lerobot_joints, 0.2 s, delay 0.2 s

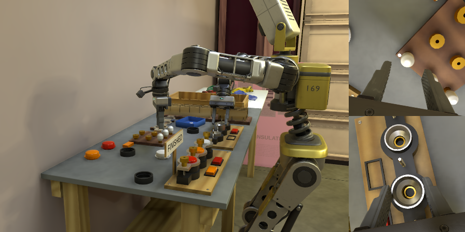R joints 95 49 -110 135 -98 47 -3, 296 -58 70, 1 49 -87, 100 -2 0, 47. L joints 103 30 -111 83 -77 77 79, 508 151 93, 0 0 -100, 49 -87 0, 47. Torso joints 410. Base. Camera 65 1339 417, 30 -93 -22, -95 -31 0
{"right_j1.pos": 95.0, "right_j2.pos": 49.4, "right_j3.pos": -110.4, "right_j4.pos": 135.2, "right_j5.pos": -97.8, "right_j6.pos": 46.9, "right_j7.pos": -3.4, "right_grip.pos": 43, "left_j1.pos": 102.5, "left_j2.pos": 29.8, "left_j3.pos": -111.4, "left_j4.pos": 83.3, "left_j5.pos": -77.1, "left_j6.pos": 76.5, "left_j7.pos": 79.0, "left_grip.pos": 43, "t1.pos": 409.6, "forward.pos": 0.0, "left.pos": 0.0, "turn_left.pos": 0.0}

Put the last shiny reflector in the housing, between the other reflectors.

{"right_j1.pos": 92.6, "right_j2.pos": 51.8, "right_j3.pos": -111.0, "right_j4.pos": 135.1, "right_j5.pos": -99.3, "right_j6.pos": 43.3, "right_j7.pos": -6.1, "right_grip.pos": 40, "left_j1.pos": 102.5, "left_j2.pos": 29.8, "left_j3.pos": -111.4, "left_j4.pos": 83.3, "left_j5.pos": -77.1, "left_j6.pos": 76.5, "left_j7.pos": 78.9, "left_grip.pos": 43, "t1.pos": 409.6, "forward.pos": 0.0, "left.pos": 0.0, "turn_left.pos": 0.0}
